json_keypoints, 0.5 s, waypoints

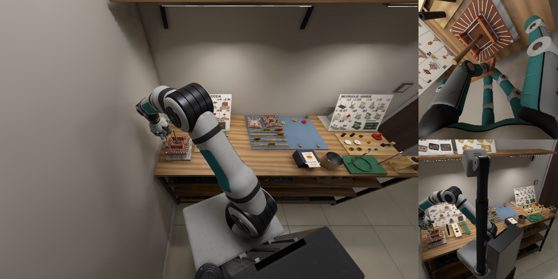R 653 224 1086, 14 -14 -98, 39 92 -8, 3, tips 0 -10 146, 89 -29 145, 6 7 147, -6 7 146, -90 -29 145. Base. Camera 14 163 1761, 58 -22 -78, -35 -94 0
{"arm": {"points": [636.0, 240.6, 1203.2, 648.2, 213.1, 1086.5, 657.2, 234.4, 1084.7], "thumb": [0.0, -10.0, 146.1], "index": [88.7, -29.0, 145.0], "middle": [6.3, 7.5, 147.2], "ring": [-5.6, 7.1, 146.4], "little": [-89.5, -29.0, 145.2]}, "base": [0.0, 0.0, 0.000]}

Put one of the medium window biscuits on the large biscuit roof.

{"arm": {"points": [637.6, 232.5, 1147.0, 651.4, 205.8, 1030.3, 659.3, 225.6, 1028.7], "thumb": [1.0, 8.0, 134.1], "index": [89.4, -28.8, 145.2], "middle": [-3.7, -5.6, 137.1], "ring": [5.5, -10.9, 132.4], "little": [-89.1, -29.0, 145.4]}, "base": [0.4, -1.1, 0.000]}
